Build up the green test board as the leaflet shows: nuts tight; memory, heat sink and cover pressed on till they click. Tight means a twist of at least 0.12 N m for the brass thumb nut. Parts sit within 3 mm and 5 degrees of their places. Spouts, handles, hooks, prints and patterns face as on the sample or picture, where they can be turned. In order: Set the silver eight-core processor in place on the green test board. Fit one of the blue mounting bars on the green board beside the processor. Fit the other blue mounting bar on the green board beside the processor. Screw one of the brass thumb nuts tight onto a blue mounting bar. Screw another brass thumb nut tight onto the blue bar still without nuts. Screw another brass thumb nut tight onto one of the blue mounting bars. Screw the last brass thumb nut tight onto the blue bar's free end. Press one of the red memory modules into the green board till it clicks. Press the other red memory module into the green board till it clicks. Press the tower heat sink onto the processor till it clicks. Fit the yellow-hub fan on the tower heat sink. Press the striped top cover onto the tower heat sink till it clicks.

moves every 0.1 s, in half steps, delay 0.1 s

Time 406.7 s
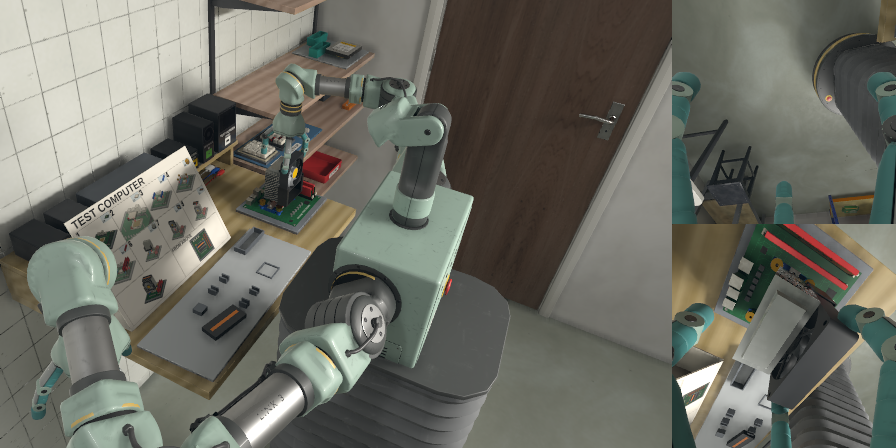C537 R490709597498600501591503459112t500429646i554526648m446526648e561647581 L436679371500600500510500599142t500582647i571459647m429459647e473643316

R504534499
R502530499
R502524499
R502518499
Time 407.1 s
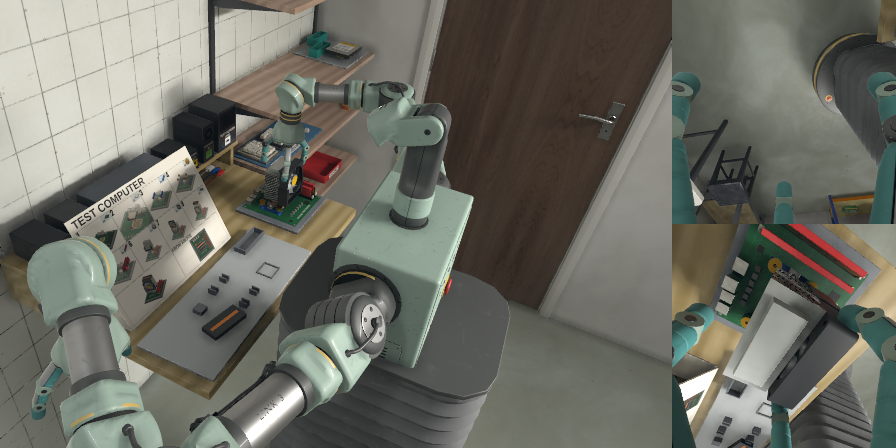C537 R490716597498600501591503459112t500429646i554526648m446526648e560650581 L436679371500600500510500599142t500582647i571459647m429459647e473643316

R502510499
hold
hold
hold
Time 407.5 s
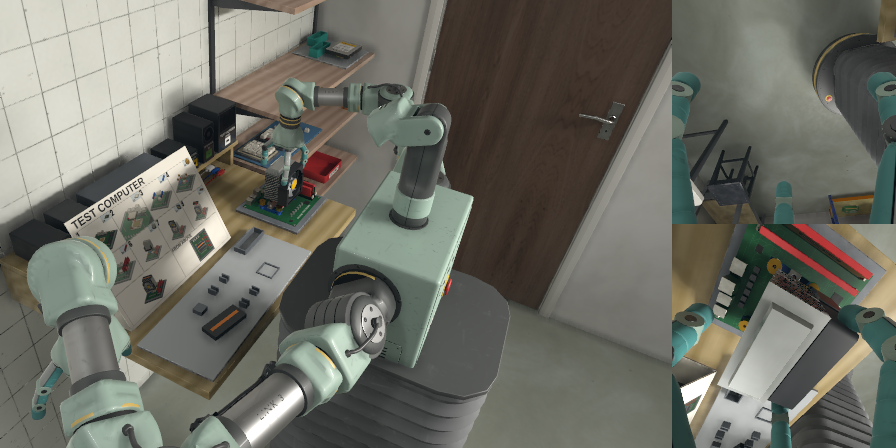C537 R490718597498600501591503459114t500428646i556527648m444526648e560651581 L436679371500600500510500599142t500582647i571459647m429459647e473643316

Ri490498501m510498501
Ri500500501m500500501
Rt500498500i501501500m499501500
Rt500497500i502502500m498502500
Rt500495500i503502500m497502500
Rt500494500i508506500m493506500
Rt500497500i508508499m492508499
Rt500501500i506507499m494508499
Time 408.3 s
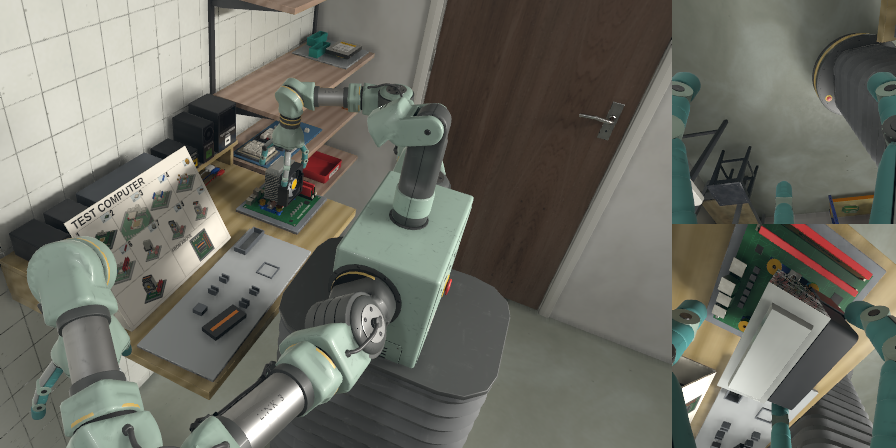C537 R490718597498600501591503459130t500422646i563532648m438532648e560651581 L436679371500600500510500599142t500582647i571459647m429459647e473643316

Ri503505499
R502498499m498503499
Rm499502499
hold
Ri500501499
hold
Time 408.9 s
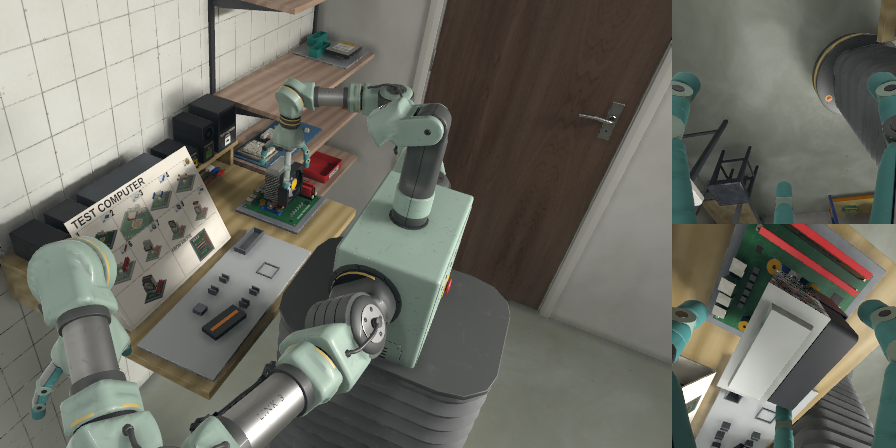C537 R490718597498600501591503459135t500424646i565537647m435538647e560651581 L436679371500600500510500599142t500582647i571459647m429459647e473643316

R502488499
R502472499
R502456499
R501446497
R501454497
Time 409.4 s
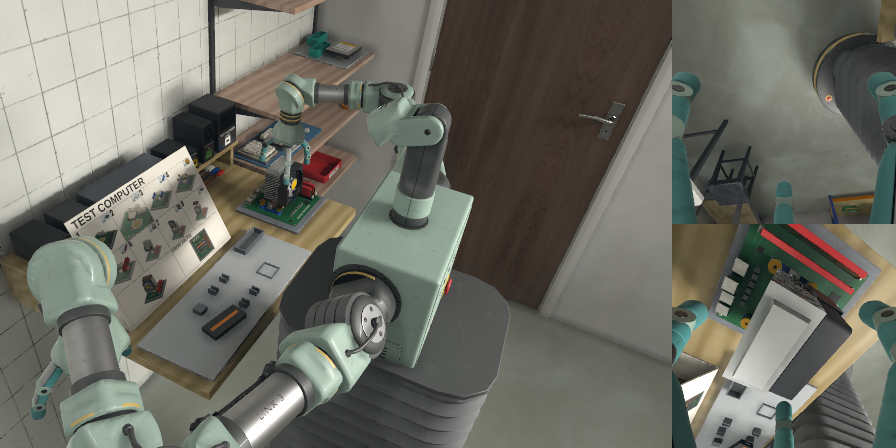C537 R490713597497600501591503459135t500424646i565538646m435538647e561649581 L436679371500600500510500599142t500582647i571459647m429459647e473643316

R501470497
hold
R502494499
hold
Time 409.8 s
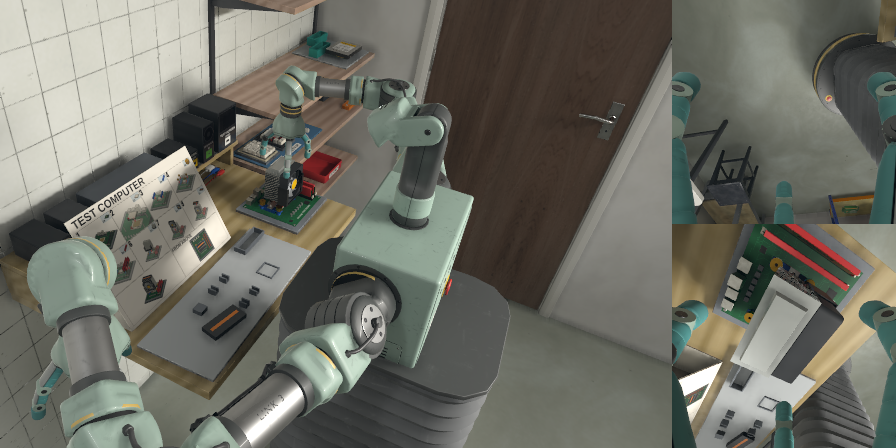C537 R490710597498600501591503459135t500424646i565538646m435538647e561648581 L436679371500600500510500599142t500582647i571459647m429459647e473643316

hold
R502482493t500509500i492495500m507496500
R499472481t500513500i489494500m510494500
R492474447500502500500i489494500m510494500
R484488410499504498500t500507500i489494500m510494500
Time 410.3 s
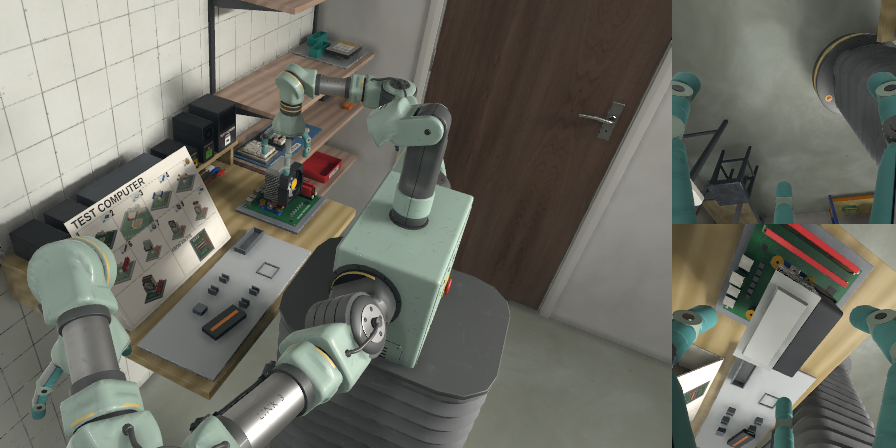C537 R490707594497600501591503459113t500435646i556532646m444532647e561646581 L436679371500600500510500599142t500582647i571459647m429459647e473643316

R479504379499506498500t500504500i489494500m510494500
R476512366499508498500t500504500i489494500m510494500
R476520361t500506500i495497500m510494500e460500496
R476522361498508501500t500508500i495497500m504498500
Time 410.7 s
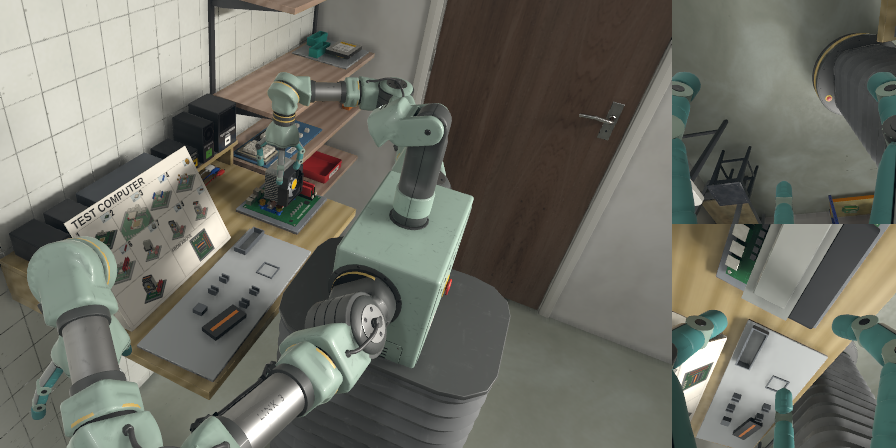C537 R486708574498600501589502455092t500441646i544526646m455525647e557647581 L436679371500600500510500599142t500582647i571459647m429459647e473643316

R476526361498508501500t500509500i496498500m504498500
R478528360497508499500t500509500m503499500
R476528361499506498500t500501500i494497500m507496499
R477530363499506498500t500512499i480488496m520488496
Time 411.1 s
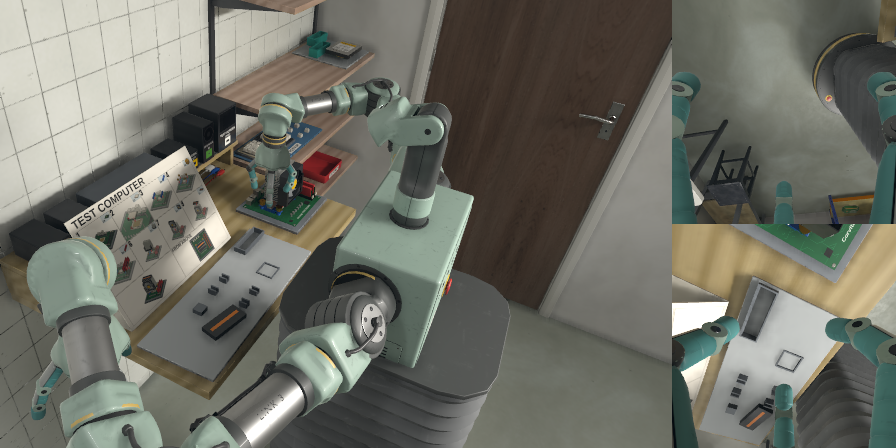C537 R482712554499600501588501452080t500451646i541524646m459524647e550647580 L436679371500600500510500599142t500582647i571459647m429459647e473643316

R477532363498508501500t500504500i496497500m504498500
R478534365498508501500t500502500i506503501m494503501
R478538365498508501500i511506502m489506502
R479542367
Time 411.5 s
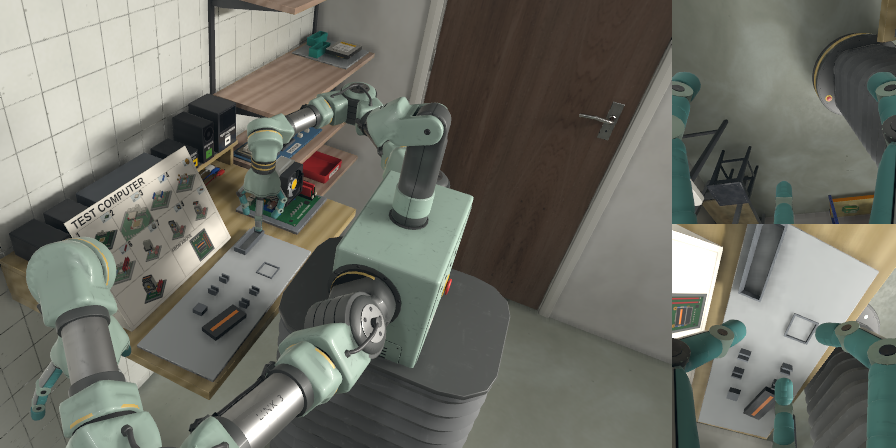C537 R477719529499600501586501448072t500455646i538522647m462522647e531651574 L436679371500600500510500599142t500582647i571459647m429459647e473643316

R479546367497506499500
R477546367497508499500e389538435
R477548367499508498500
R477548369500508500500
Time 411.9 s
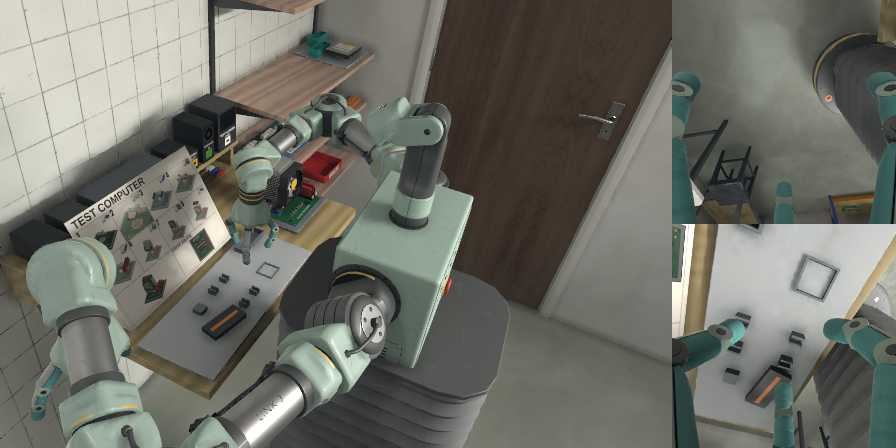C537 R473727507500600500583500445076t500454646i540523647m460523647e513657564 L436679371500600500510500599142t500582647i571459647m429459647e473643316

R479548369500506500500
R480548370498506501500
R478548371498506501500
R478546378498506501500
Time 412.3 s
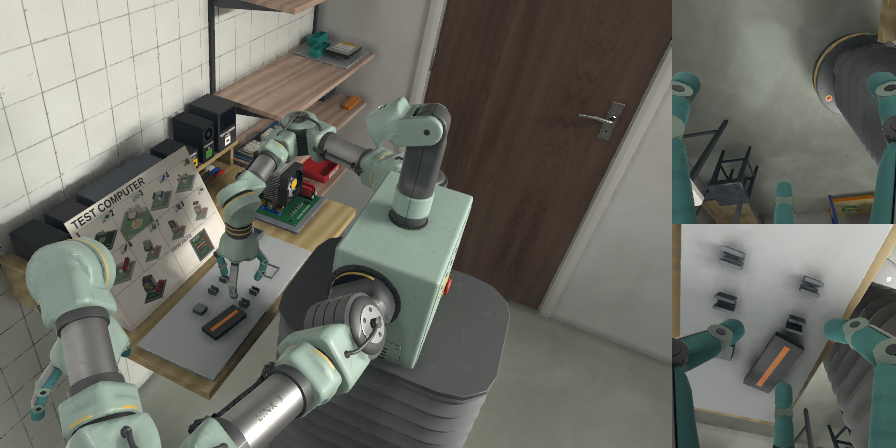C537 R469735486501600500581500442076t500454646i540523647m460523647e497665549 L436679371500600500510500599142t500582647i571459647m429459647e473643316

R484546403500506500500
R493544436
R499530468
R502516489
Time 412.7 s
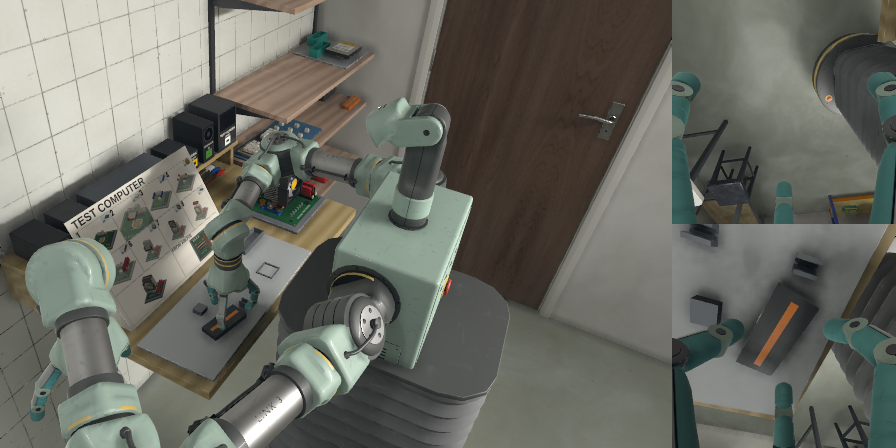C537 R467743473501600501580499440076t500454646i540523647m460523647e490672538 L436679371500600500510500599142t500582647i571459647m429459647e473643316

R501504497
hold
hold
hold
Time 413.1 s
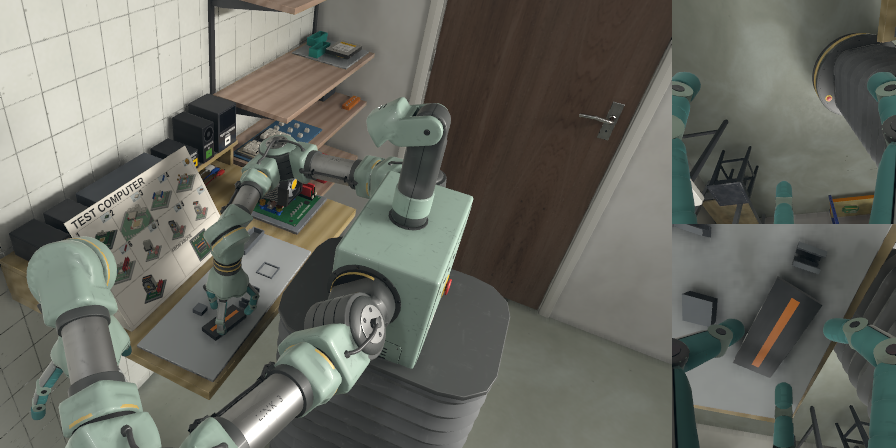C537 R466743472501600500580500440076t500454646i540523647m460523647e489673537 L436679371500600500510500599142t500582647i571459647m429459647e473643316

R500510500498500501500
R500524500499500503500
R500532500
R500530500
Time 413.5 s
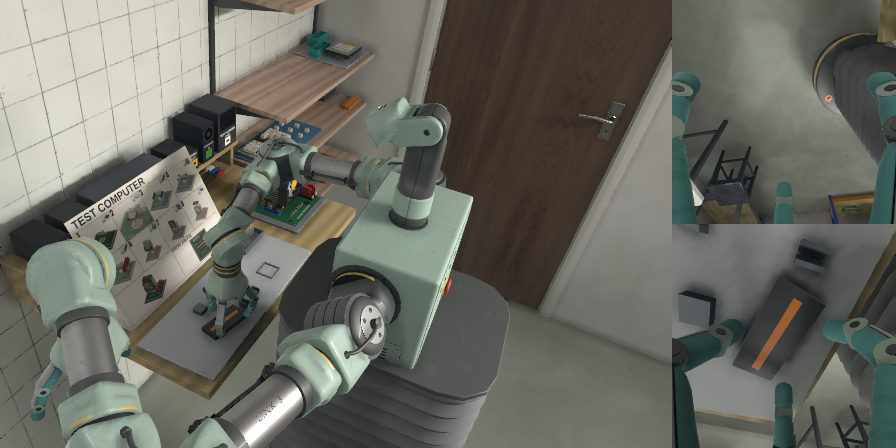C537 R466747472500600500580500440076t500454646i540523647m460523647e490675537 L436679371500600500510500599142t500582647i571459647m429459647e473643316

R502520499
hold
hold
R503498501
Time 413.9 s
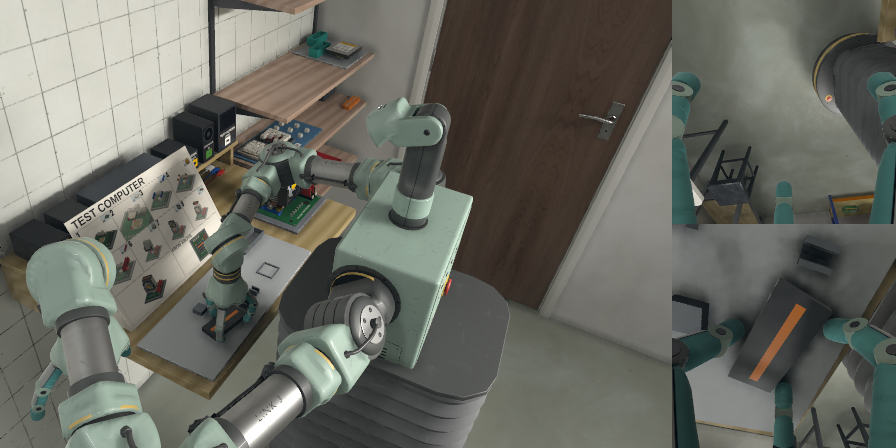C537 R466749472500600500580500440076t500454646i540523647m460523647e490677537 L436679371500600500510500599142t500582647i571459647m429459647e473643316

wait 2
Rt500504501
hold
Rt500504501
Rt500505501
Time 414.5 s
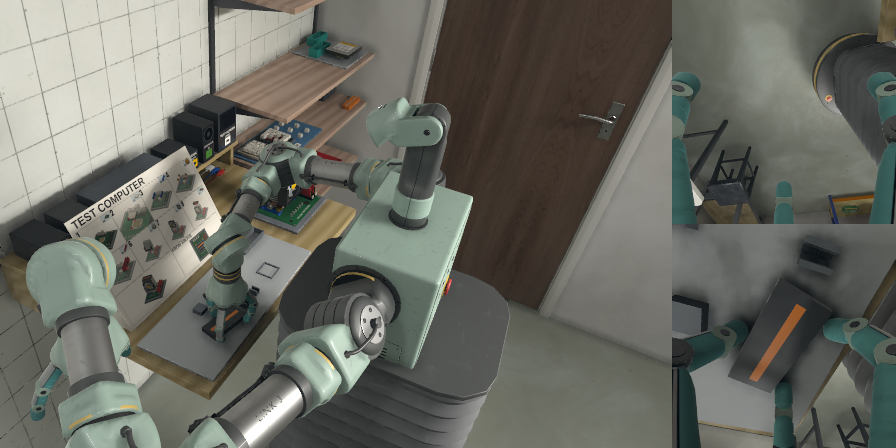C537 R466749472500600500580500440074t500458647i540523647m460523647e490677537 L436679371500600500510500599142t500582647i571459647m429459647e473643316

Rt500505501
Rt500506500
Rt500507500
Rt500508499
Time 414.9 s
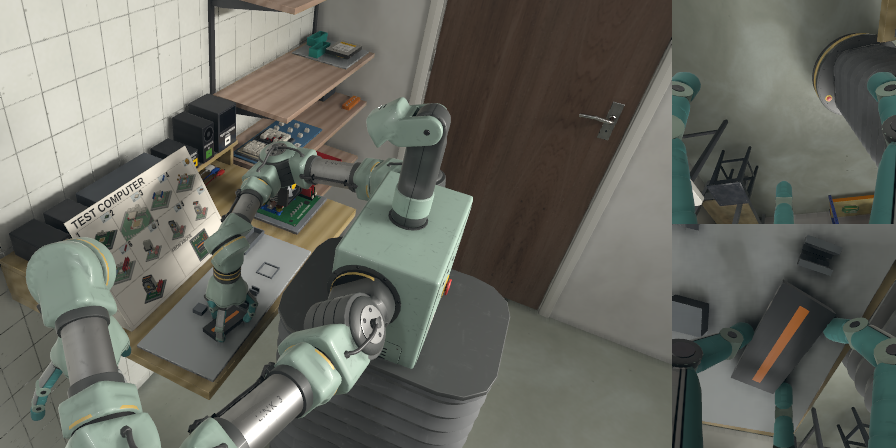C537 R466749472500600500580500440070t500463648i540523647m460523647e490677537 L436679371500600500510500599142t500582647i571459647m429459647e473643316

Rt500506499
Ri500498500
Rm500498500
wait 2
R503480507m501497500
R505460518
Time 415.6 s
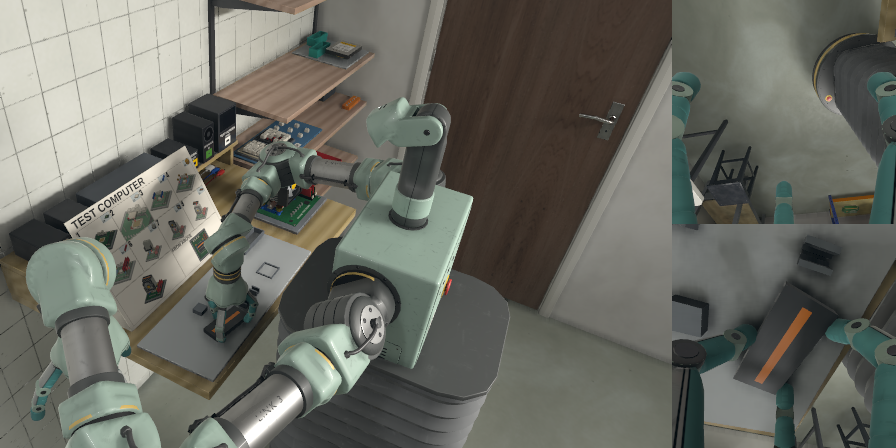C537 R466749472500600500580500440070t500465648i540525647m460525647e490677537 L436679371500600500510500599142t500582647i571459647m429459647e473643316

R510442548500498500500
R516436582500496500500
R521436610500494500500
R525440625500494500500
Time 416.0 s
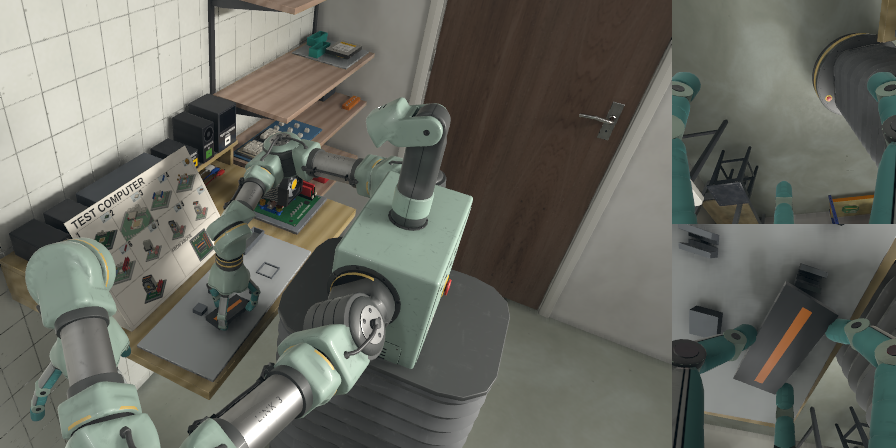C537 R467742478500600500580500440070t500465648i540525647m460524647e493671543 L436679371500600500510500599142t500582647i571459647m429459647e473643316

R528444633500494500500
R526446634500492500500
R526446634500492500500
R526446634499492498500
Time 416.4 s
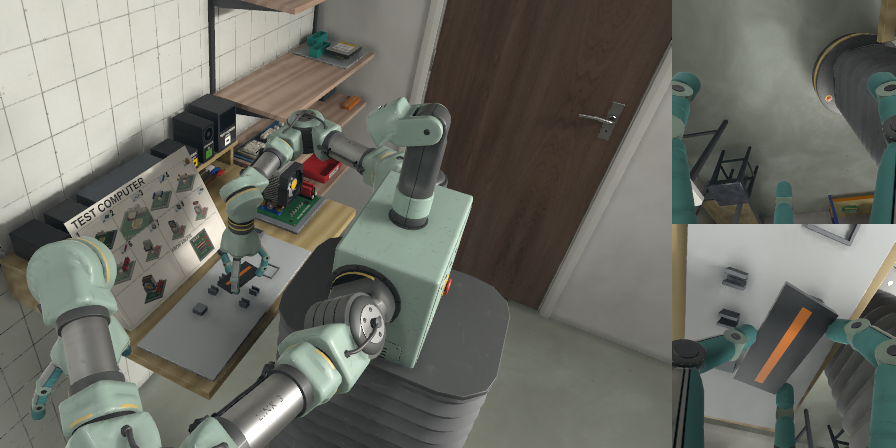C537 R471732502500600500583500444070t500465648i540525647m460524647e510661562 L436679371500600500510500599142t500582647i571459647m429459647e473643316

R527446636500494500500
R527446636500494500500
R527448636500494500500
R526448634500494500500
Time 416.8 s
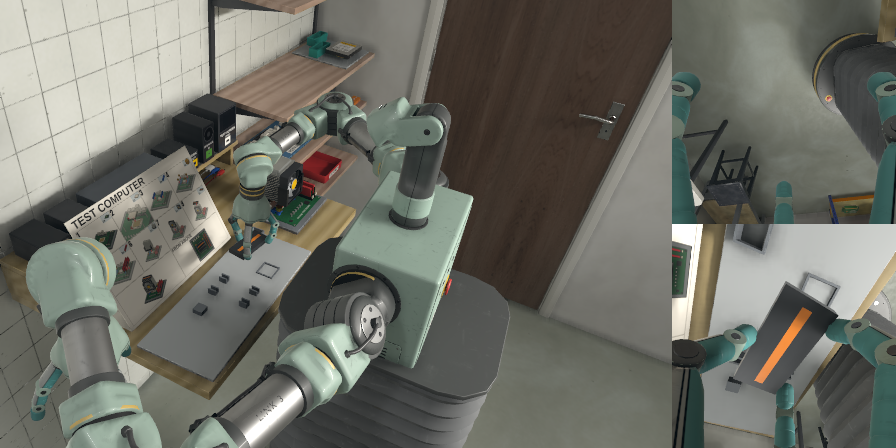C537 R475724524500600499585500447070t500465648i540525647m460524647e528653573 L436679371500600500510500599142t500582647i571459647m429459647e473643316

R526448634500492500500
R526446634500492500500
R526446634500492500500
R526446634502494499500
